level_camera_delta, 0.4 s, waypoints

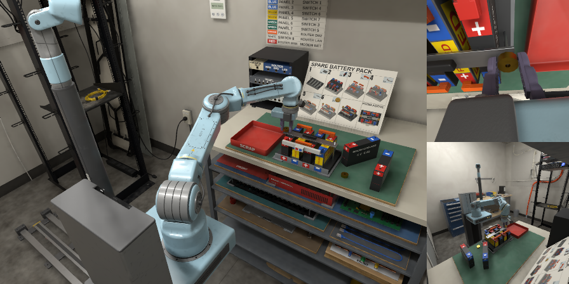R 268 705 1150, 0 100 -1, -85 1 52, 26. Base. Camera 836, -5 54 84, 100 9 0

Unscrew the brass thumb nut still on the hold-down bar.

R501500512500390501474 B500500500
